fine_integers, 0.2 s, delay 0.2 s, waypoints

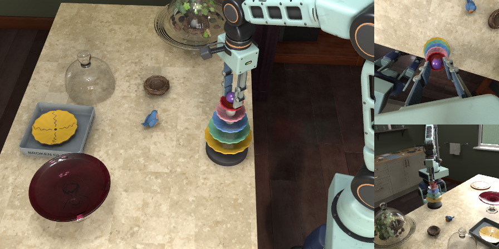R 393 -240 244, 0 0 -100, 69 -72 0, 39. Base. Camera 304 623 1143, 16 -62 -77, -97 -24 0
39253,-24029,24393,-29143,-11643,-30,3914,0,0,0

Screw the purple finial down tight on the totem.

39280,-24072,24489,-20800,-23611,-22,3918,-29,-22,0
